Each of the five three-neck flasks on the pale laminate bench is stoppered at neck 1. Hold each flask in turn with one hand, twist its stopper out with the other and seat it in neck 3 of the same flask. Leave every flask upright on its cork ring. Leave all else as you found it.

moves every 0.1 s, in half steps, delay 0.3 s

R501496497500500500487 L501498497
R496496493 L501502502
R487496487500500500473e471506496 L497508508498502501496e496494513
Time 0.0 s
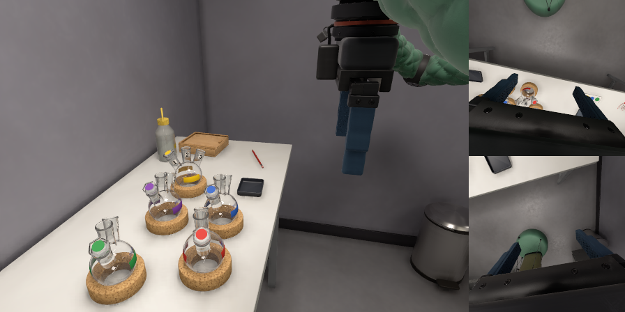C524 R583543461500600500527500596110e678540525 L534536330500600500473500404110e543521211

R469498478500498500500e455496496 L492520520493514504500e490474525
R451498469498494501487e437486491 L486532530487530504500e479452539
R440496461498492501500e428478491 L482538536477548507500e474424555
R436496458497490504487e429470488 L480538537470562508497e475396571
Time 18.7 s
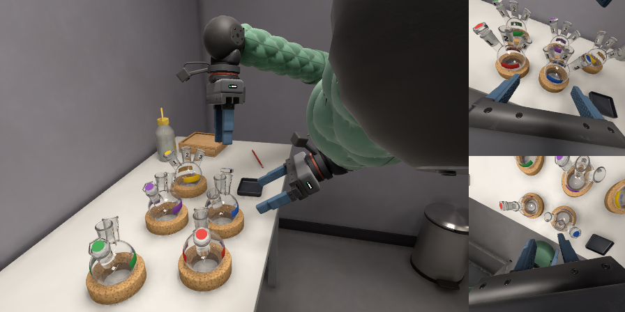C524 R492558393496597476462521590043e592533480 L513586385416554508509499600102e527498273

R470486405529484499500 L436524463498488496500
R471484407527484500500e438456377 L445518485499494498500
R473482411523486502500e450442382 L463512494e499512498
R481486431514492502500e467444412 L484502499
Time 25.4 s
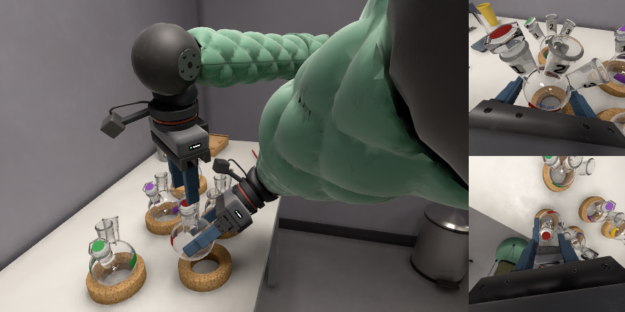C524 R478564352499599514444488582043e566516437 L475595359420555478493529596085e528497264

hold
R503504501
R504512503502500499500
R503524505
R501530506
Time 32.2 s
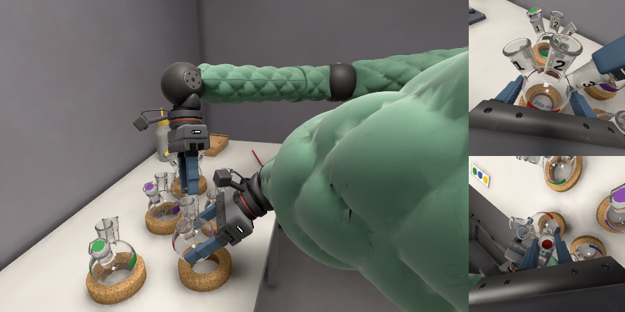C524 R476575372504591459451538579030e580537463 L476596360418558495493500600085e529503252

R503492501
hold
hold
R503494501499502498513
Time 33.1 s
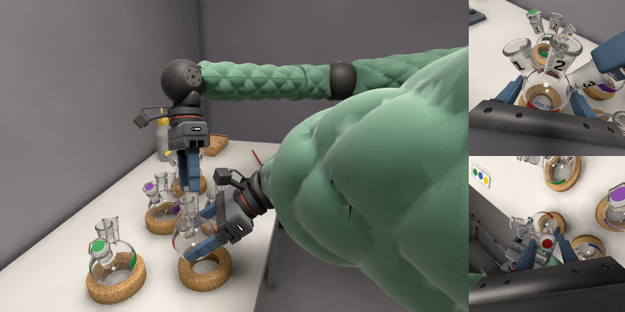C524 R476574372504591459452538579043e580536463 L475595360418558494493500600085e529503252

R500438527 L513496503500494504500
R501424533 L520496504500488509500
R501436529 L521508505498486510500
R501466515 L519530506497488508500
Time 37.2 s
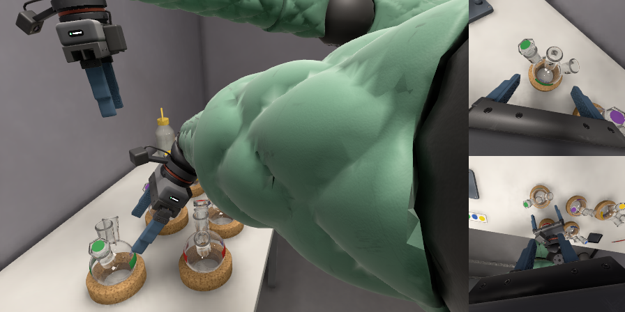C524 R451530362510599500484501599043e561494412 L451588359439577480469500595102e528505257

hold
hold
hold
L504494504
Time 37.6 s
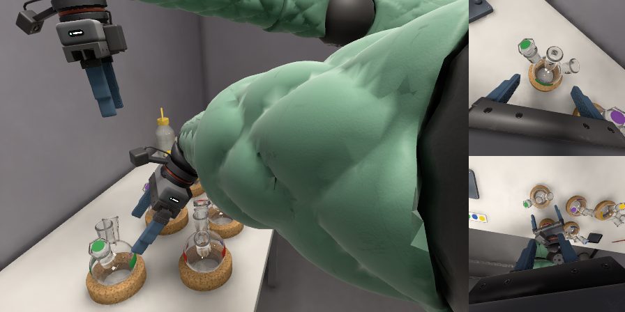C524 R451530362510599500484501599043e561495412 L451588359439577481469500595102e528505257

hold
hold
L503498501
hold
L500498500
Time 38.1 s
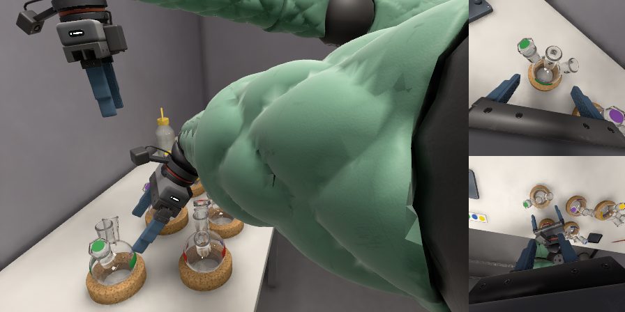C524 R451530362510599500484501599043e561495412 L451588359439577481469500595102e528505257

L492510497
L479524493
L462546488
L452558484499502498500e495546530
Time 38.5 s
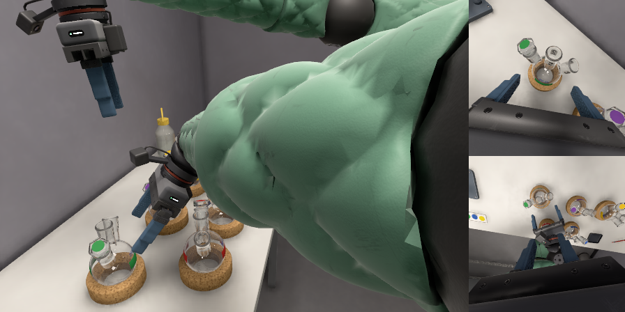C524 R451530362510599500484501599043e561495412 L450589359439577481469500595102e528505257

L454558485
L462542488
R505496502 L478526491
L488514495
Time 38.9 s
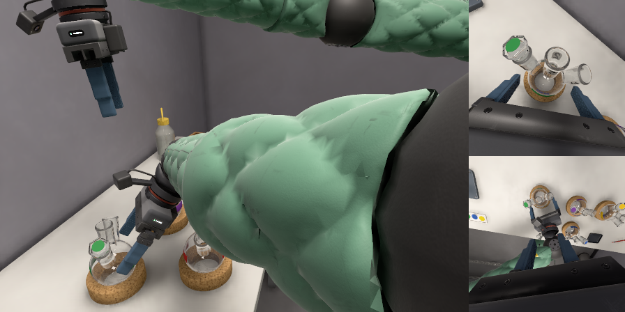C524 R451530362510599500484501599043e561495412 L442600356440577481470500595102e527510259

hold
hold
L504496503501500502465
hold
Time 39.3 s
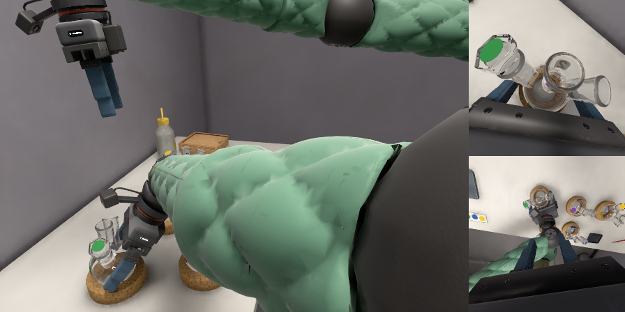C524 R450530362510599500484501599043e561494412 L437606354439577481470500595102e527515261

hold
hold
hold
hold
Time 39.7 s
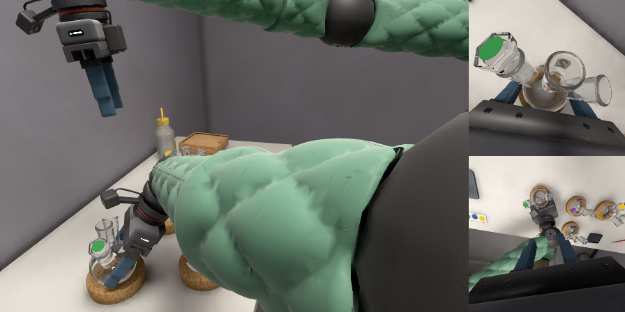C524 R450530362510599500484501599043e561494412 L437606355439577481470500595085e527515261

hold
hold
L500496500
hold
L502496499
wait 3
L503486501
L503472501
L510450506497502499500
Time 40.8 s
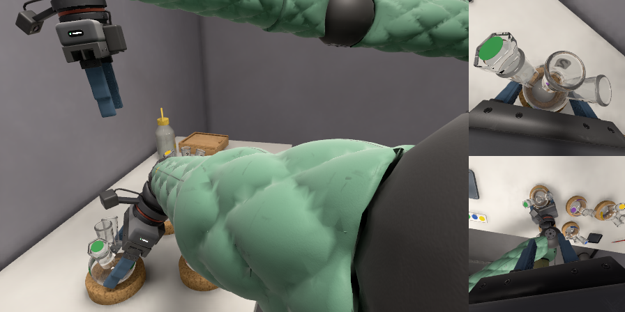C524 R450530362510599500484501599043e561494412 L437606354439577481470500595085e527515261

L521434510495506498500
L527440513488516499500
L527458513481526498500e499474516
L529472517479530497500
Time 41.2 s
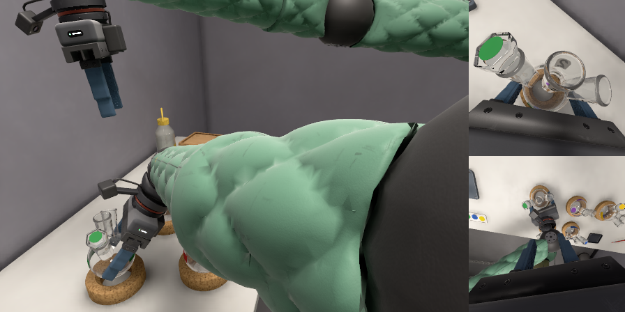C524 R450530362510599500484501599043e561494412 L438599355439577481471501596085e527513260

L531474518478532496500
L533478517478532496500
L533478517479532497500
R507504501 L533478517479530497500
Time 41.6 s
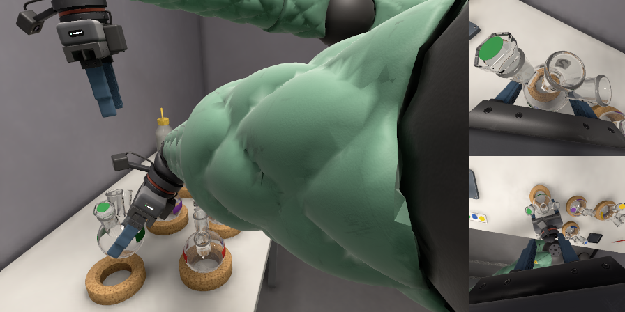C524 R451530362510599500484501599043e561495412 L443591358437576483490514599085e527504259

R508516503e494512470 L534478519478530496500
R508538503 L530478519480528496500
R509558504 L526484516485524496500
R513574503 L521484512490516498500
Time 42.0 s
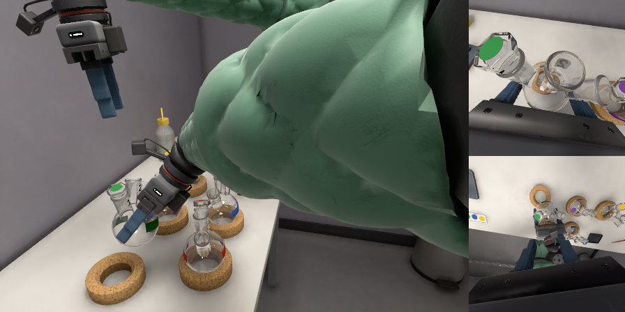C524 R451531362510599500484501599043e561495412 L450587361435575486513530595085e528499259

R512576501 L518486509493508499500
R511556499 L512490505
R509536500 L508494503500502500500
R505516502
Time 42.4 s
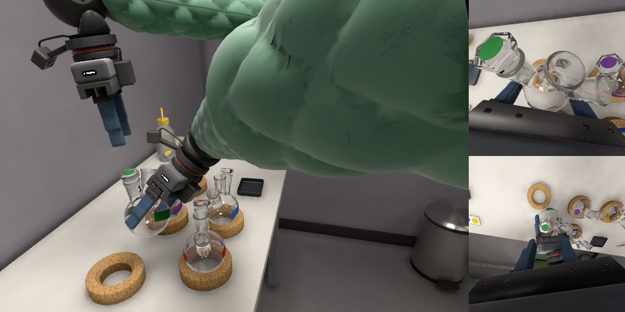C524 R452544362510599500484501599043e561501417 L454585364434575488528538588085e528494260

hold
hold
R505496502
hold
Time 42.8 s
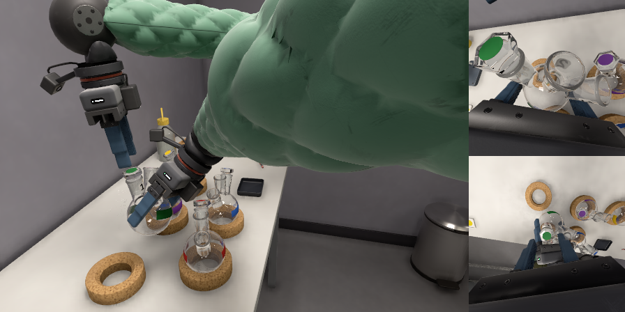C524 R453552362510599500484501599043e561507419 L455584364435575489529539588085e529493259

hold
R505504502e494504470
R505512502
R505522502
R507532501
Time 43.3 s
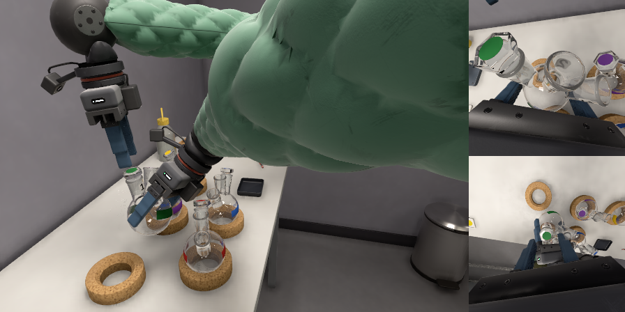C524 R453552362510599500484501599043e561507419 L455584365435575488529539588085e529493259

R507528501500502500500
R505518502
R505506502
R505500502
